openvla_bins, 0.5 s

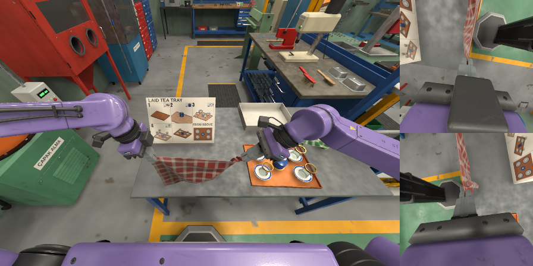R 160 83 459, -57 53 63, 0 -77 64, 2. L -165 82 457, 21 63 75, 0 77 -64, 2. Base. Head 0 50. Camera 1542, 0 -64 -77

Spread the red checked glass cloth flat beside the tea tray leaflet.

128 128 128 128 128 128 5 128 128 128 128 128 128 0 128 128 128 128 128
